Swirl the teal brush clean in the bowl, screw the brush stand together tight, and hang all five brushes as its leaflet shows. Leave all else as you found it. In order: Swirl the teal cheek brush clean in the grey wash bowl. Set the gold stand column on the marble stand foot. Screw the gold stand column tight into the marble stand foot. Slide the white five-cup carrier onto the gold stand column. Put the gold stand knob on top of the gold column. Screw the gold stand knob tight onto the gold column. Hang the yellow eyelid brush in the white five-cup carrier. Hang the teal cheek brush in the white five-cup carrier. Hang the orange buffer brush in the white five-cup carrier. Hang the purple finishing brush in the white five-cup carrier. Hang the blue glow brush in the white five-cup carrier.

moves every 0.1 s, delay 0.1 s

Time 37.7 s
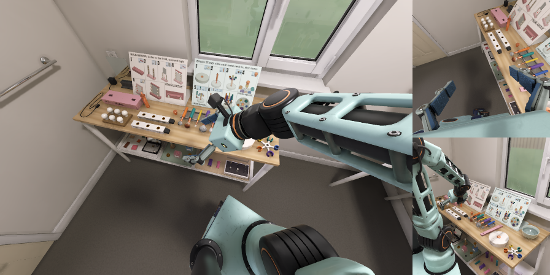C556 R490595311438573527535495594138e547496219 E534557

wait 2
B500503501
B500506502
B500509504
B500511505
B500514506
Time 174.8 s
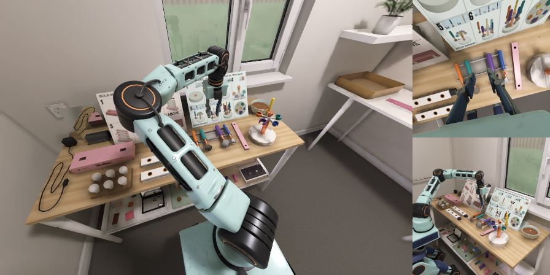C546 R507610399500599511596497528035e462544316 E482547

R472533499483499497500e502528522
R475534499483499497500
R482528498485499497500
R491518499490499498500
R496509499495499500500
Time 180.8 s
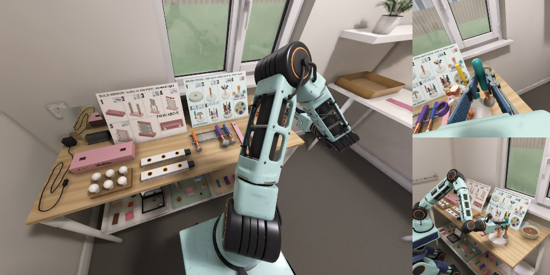C546 R605600396492524597600500508021e542529331 E482547

R483498501
R485499500
R488500499
R491501499e493499501
R495504500
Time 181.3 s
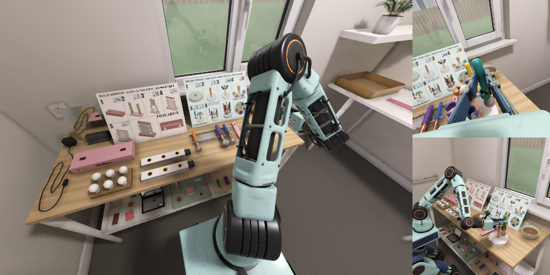C546 R598599396492524597600499508021e537526330 E482547

R498508500
R500509499
R500511500
R500511500
R500509500
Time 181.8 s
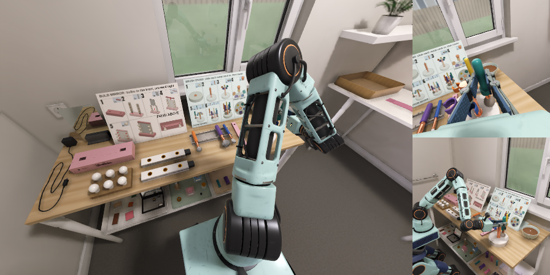C546 R598605396492524597600500508021e538529333 E482547

R500505499
hold
hold
R500500500500500501511
hold
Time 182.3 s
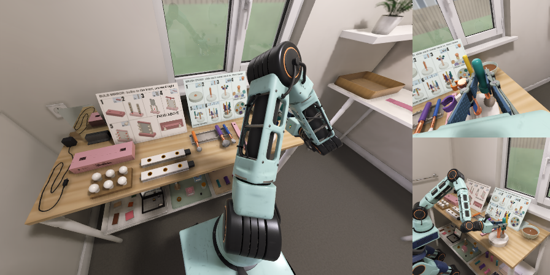C546 R598606396492524597600500508021e539530333 E482547

hold
hold
hold
hold
R500493492
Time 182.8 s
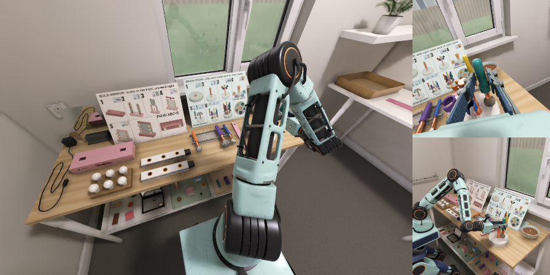C546 R598606396492524597600500508032e539530333 E482547

R501485484
R502475477e495483484
R499469477498500499500e488478479
R480473488492499498500
R461481499486498497500
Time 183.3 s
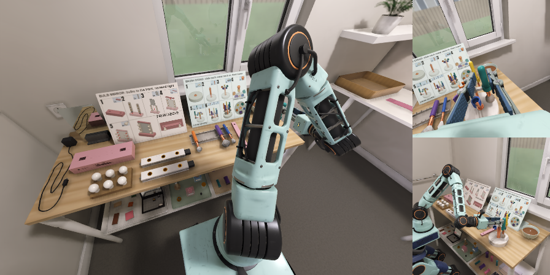C546 R595593387492529595600499508032e531518323 E482547

R454488504485498497500
R457493503486498497500
R460497503486498498500
R460499503486498498500
R459500504486498497500e475490463
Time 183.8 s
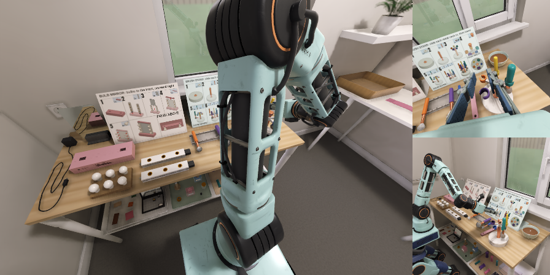C546 R574590388491552585599497512032e514506302 E482547

R456502504485498497500e467498477
R451503505484498497500e453509492
R448505505484498497500e446518503
R447507505483497497500
R448510504482497497500
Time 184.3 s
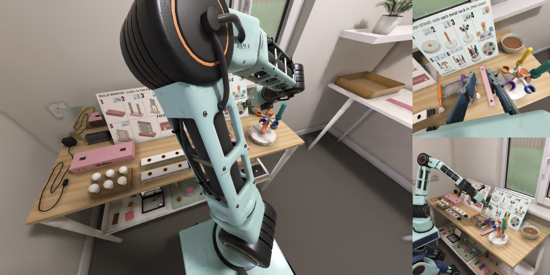C546 R546592390493577563598495517032e487510293 E482547

R448513504482498497500
R449514504483498497500
R450515504483497497500
R451517503483497497500e475527515
R452520503482498497500
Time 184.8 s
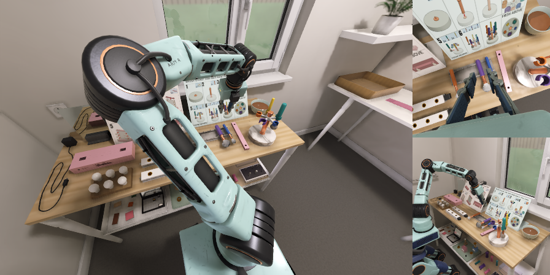C546 R521599392497593537597495522032e471521297 E482547

R453522503483498498500
R454524503483498498500
R457527502483498497500
R458531502483497497500
R461534502483498498500e495533529
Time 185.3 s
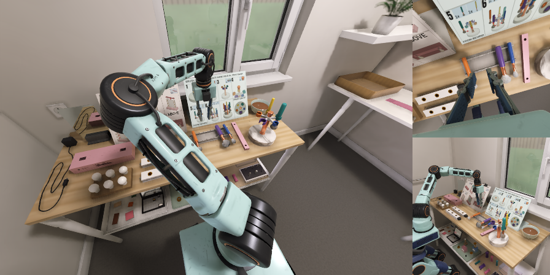C546 R493614394503600501596496528032e461540311 E482547

R466536501483498498500e498536531
R475532500485498498500
R485523500489499499500
R493512500494499500500
hold
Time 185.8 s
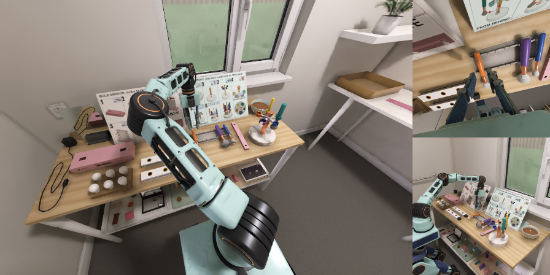C546 R482628394508597477595499531032e462554323 E482547

hold
R500499500
hold
hold
hold
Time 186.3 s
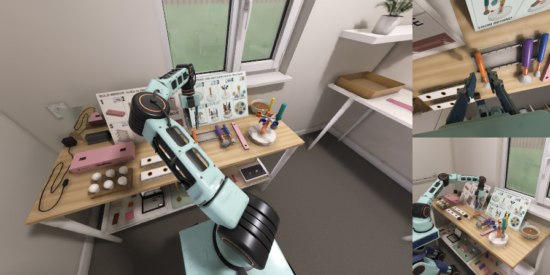C546 R481628394507597477595500531032e462554323 E482547

R501517498
R502534496
R502539496
R501532498
R500521499e495512500
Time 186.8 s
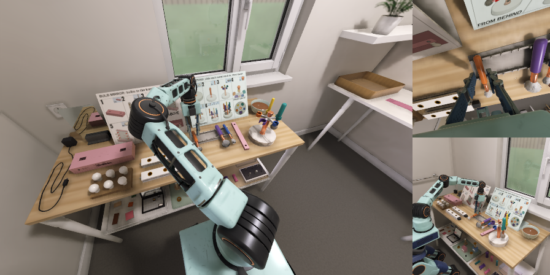C546 R482643392507597477595500531032e459559324 E482547

R500512499
hold
R500501500
hold
R500500500500500500468
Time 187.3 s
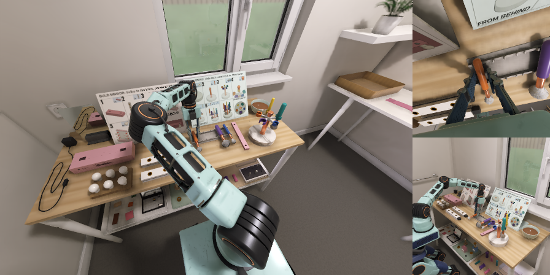C546 R482646392507597477595500531032e459561324 E482547

hold
hold
hold
hold
hold
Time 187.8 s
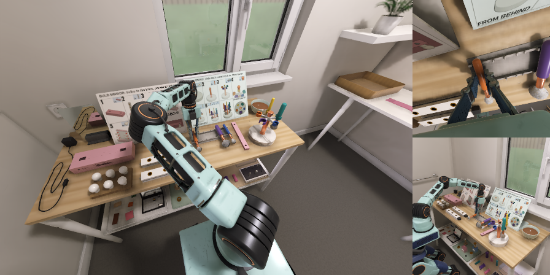C546 R482646392507597477595500531018e459561324 E482547

hold
hold
R500488500
R501475501501500500500
R508468503508500502500
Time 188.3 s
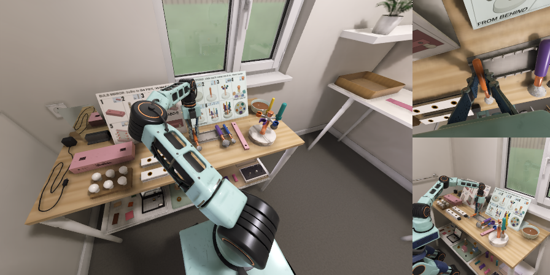C546 R482642392507597478595500531018e459560323 E482547

R517467504514501504500
R523467505516501505500e499469476
R524469507516500504500
R526471508517500504500
R528472508517501504500
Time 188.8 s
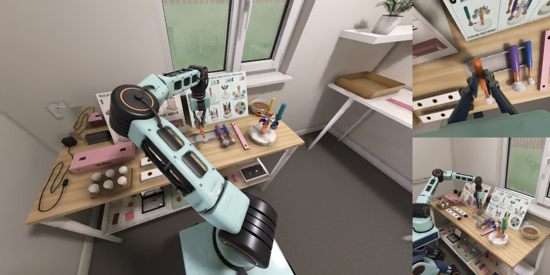C546 R492625395499600504595499530018e459545313 E482547

R530474509517501505500
R531476511517501505500e513476488
R532478511517501504500e515479491
R533480510517500504500e518478492
R535481510517500505500
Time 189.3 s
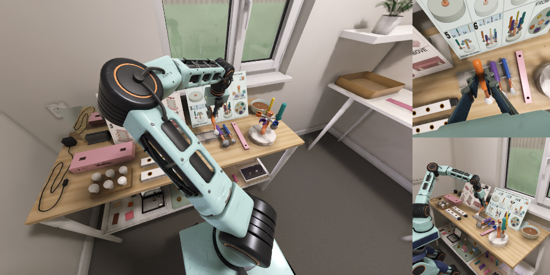C546 R509611401490593536596499529018e466530305 E482547

R536483510517501505500
R537486509517501504500
R537487509517501504500e529482503
R537489508517501505500e530487508
R538491508517501505500e532490513
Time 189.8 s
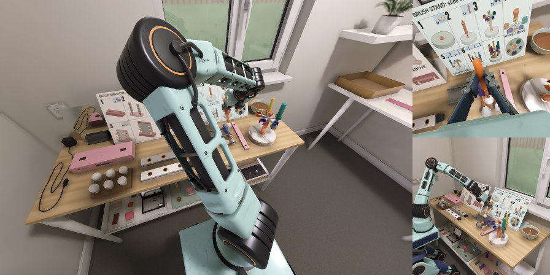C546 R531603406482573566596499527018e485516305 E482547

R539492506517500505500e532495518
R540493505517500505500e531501524
R540495503517501505500e531506528
R539497501517501504500e533511531
R540499499517500504500e536516535
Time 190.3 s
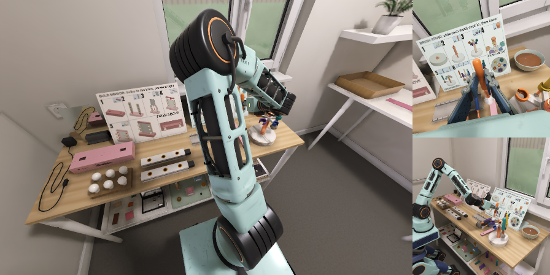C546 R553600408478546586597499526018e502518319 E482547

R538500497516500505500e538520534
R529501496514500504500
R519501496511501503500
R509501498
hold
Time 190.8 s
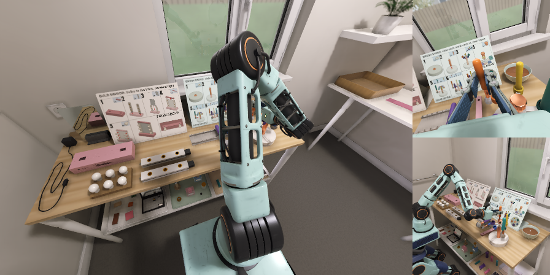C546 R566600407476524594597500525018e517526331 E482547

R499500500500500500500
hold
R500500500
hold
hold
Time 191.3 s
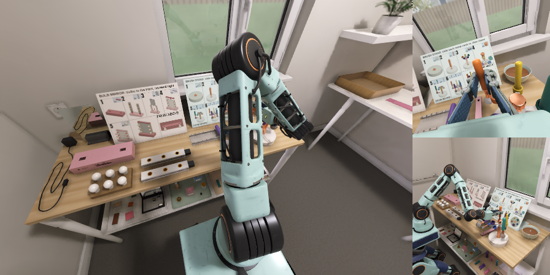C546 R566600407476524594597500525018e517526331 E482547

R507498495
R513497491
R514498490
R511500493
R509501494
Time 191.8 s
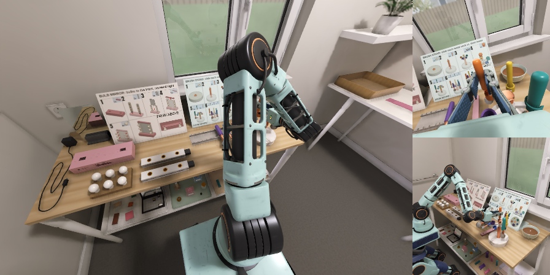C546 R572599403476524594597500525018e522526332 E482547

R507501495
R503504497
R501507498e501507506
R501510499
R501512499
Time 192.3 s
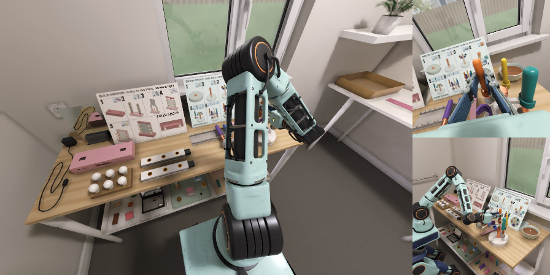C546 R574601402476523594597500525018e523528333 E482547

R501512499
R500511499
R500505498
hold
hold
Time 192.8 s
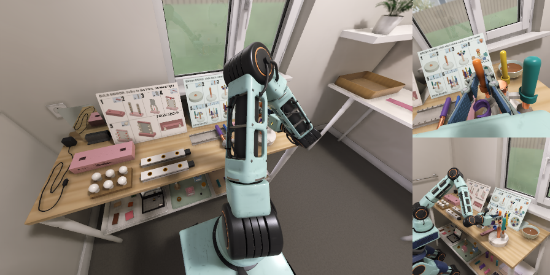C546 R574606402476523594597500525018e525531336 E482547

R501501499499500500511
hold
R501500499
hold
hold
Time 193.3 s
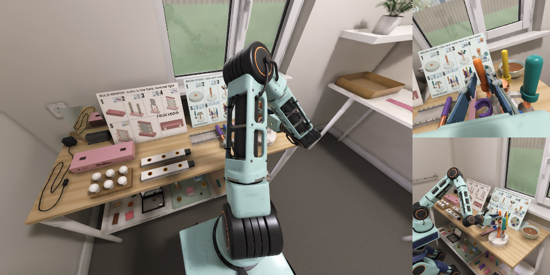C546 R573606402476524594597500525028e525530336 E482547

hold
R505494493
R508485485
R508474477e501484486
R504467477499499500509e495478479
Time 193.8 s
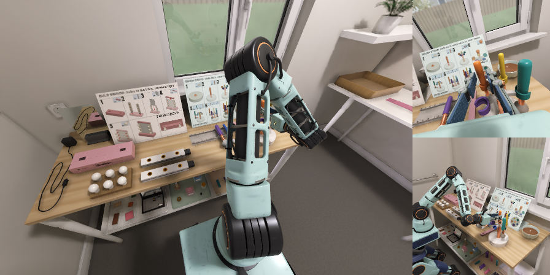C546 R575600396476524594597500524029e525526332 E482547

R494466488493499498500e479471469
R485467499487499496500e463469461
R478470506483499495500e457474460
R475474508483500495500e457483464
R471479508483500495500e458493473
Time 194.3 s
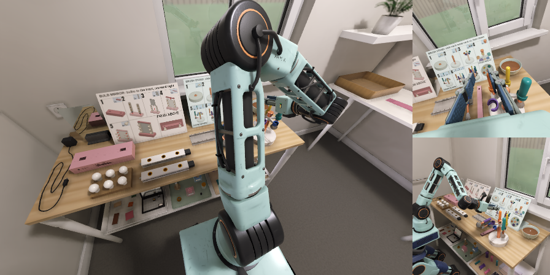C546 R569584394477544587597500526038e511514317 E482547

R467484509483499495500e459502484
R465491510484499495500e460510493
R464499511484500495500
R464506510483500495500
R465512510483499495500
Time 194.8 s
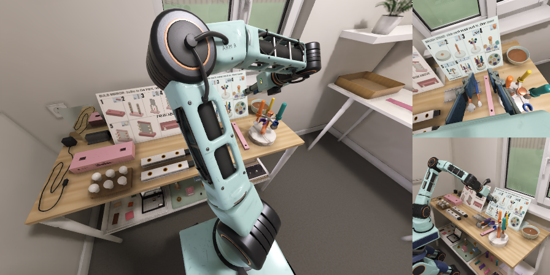C546 R549579400483574565596498527038e486518309 E482547

R467518509484499496500
R469522508483499496500e480523515
R472526507483499495500e483525518
R475529507483499495500e487525518
R477530505484499496500e491524519
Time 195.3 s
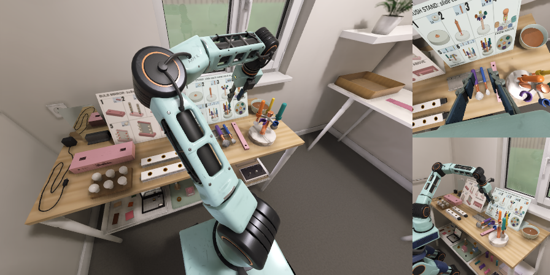C546 R534590403490591540596498528038e477528315 E482547

R479532504484499496500e494525520
R482534504483499495500e496527522
R484535503483499495500e499528523
R486536502483500495500e502529523
R488536502484500496500e505530523
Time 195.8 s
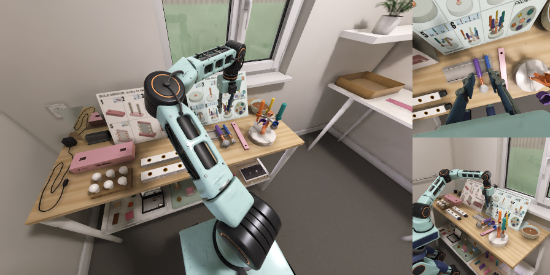C546 R524609405499600509595499530038e473543327 E482547

R489536502484499496500e507532524
R491536501484499496500
R494528500486500496500
R497518499490500497500
R498509499
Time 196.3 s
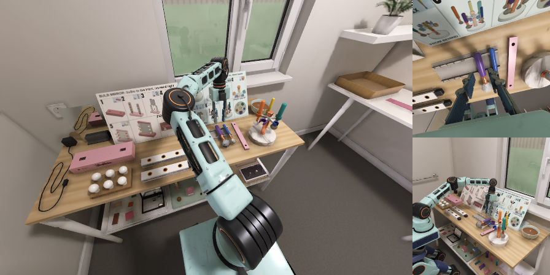C546 R519626406507598480595499531038e478559339 E482547

R500503500499500500500
hold
hold
hold
hold
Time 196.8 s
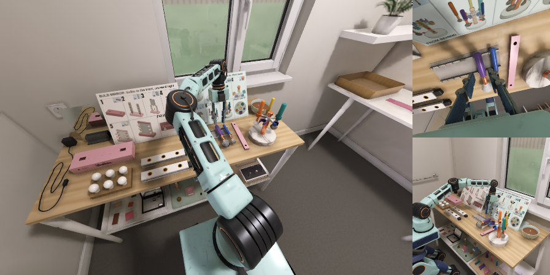C546 R519627406508597477595500531038e479562341 E482547

hold
R500517498
R501533496
R501538497
R502532498e495517502
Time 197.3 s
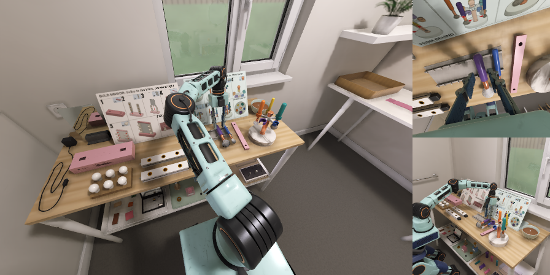C546 R519638405508597477595500531038e477566341 E482547

R501521499
R500511499
R499504499
R500502500
hold
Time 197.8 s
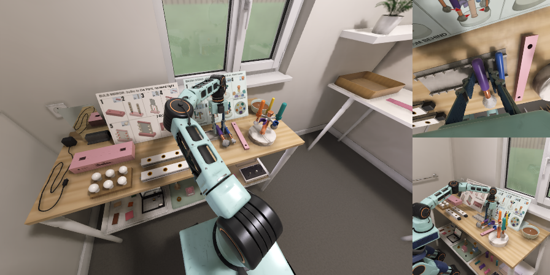C546 R519644404508597478595500531038e476569341 E482547

R500500500500500500462
hold
hold
hold
hold
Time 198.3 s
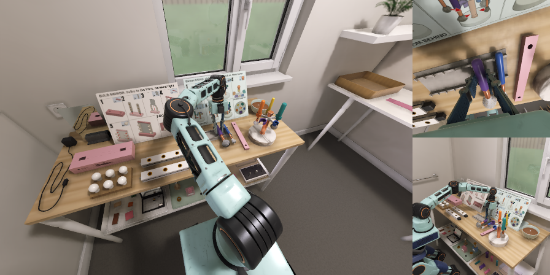C546 R519644404508597478595500531024e476569341 E482547

hold
hold
hold
R500488500
R501474499501500501500
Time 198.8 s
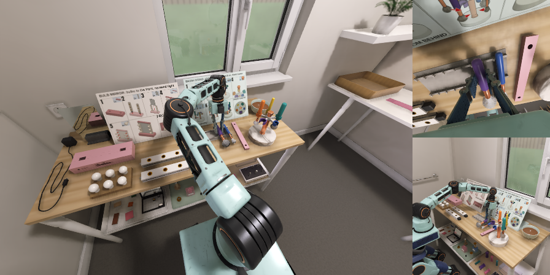C546 R519643404508597478595500531024e476568341 E482547

R502460492507500503500e490471484
R503453483513499506500e481460471
R504449478516498507500e482454464
R505449477515498506500e487454462
R506450477515498506500e493455462
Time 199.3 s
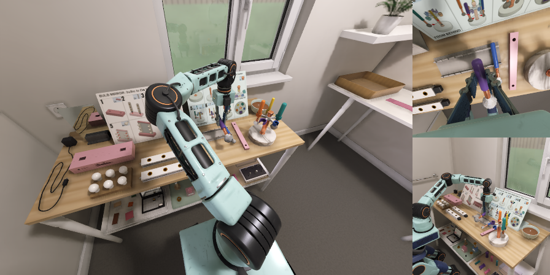C546 R521618396497600501594502533024e469547326 E482547

R506450476515498507500e498457461
R508450475515499507500e502460460
R509452475515499507500e504464460
R510453474515498507500e507467460
R511453473515498507500e509470461
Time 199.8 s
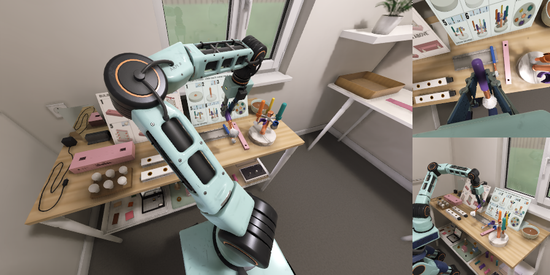C546 R525591382484594532593504537024e470525303 E482547

R514455472515498507500e511474464
R517457472515498507500e513478469
R523460471515498507500
R529466471516498507500
R538484478516498507500
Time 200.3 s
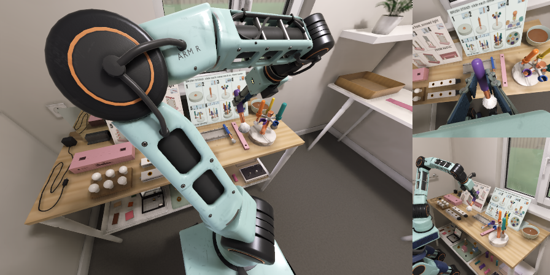C546 R536569366471577557591504541024e478513287 E482547

R545502487516498507500
R545520501516498507500
R537532510515499506500e579475487
R525529513511500504500e567485486
R516520511508501502500
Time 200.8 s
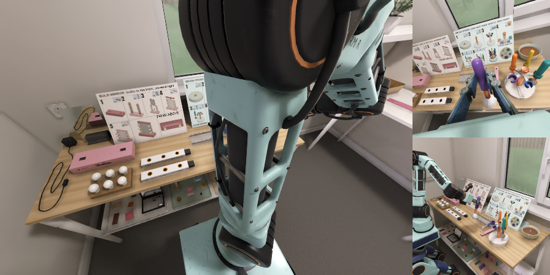C546 R556579366459553574589504546024e516499279 E482547

R511516509506501501500
R511515509505501502500e566504459
R511514510506500502500e572513457
R513517512508500502500e576524467
R514524516509500503500
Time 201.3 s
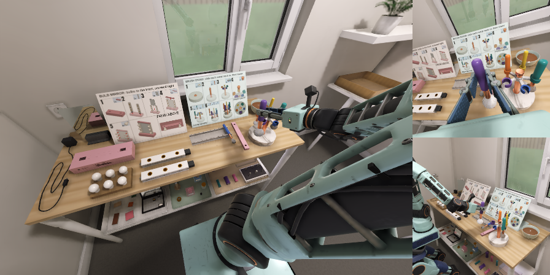C546 R562588372457540581588501547024e555504258 E482547

R516527518509500504500
R513525516509499504500
R510520514508499503500
R507512509505500502500
hold
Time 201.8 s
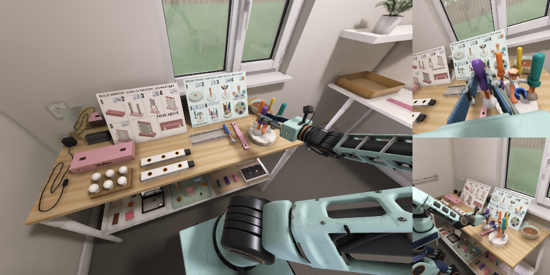C546 R568600380453524585587500549024e587526255 E482547

R500501500
hold
hold
R505497506
R509496512
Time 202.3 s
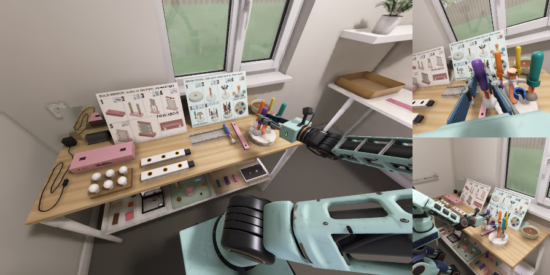C546 R569599381453524585588500548024e588526255 E482547

R511498513
R512499511
R511500508
R509501507
R505504504
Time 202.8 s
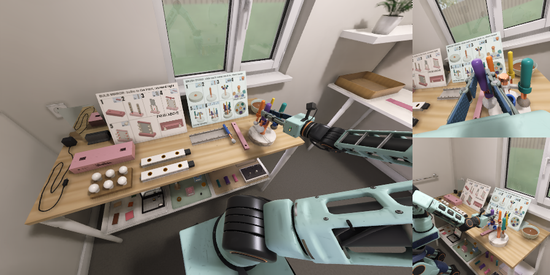C546 R574599386453523585587500549024e590529260 E482547

R502507501
R500510499e504505501
R500512499e505506502
R500511499e505506501
R501508499e504505501
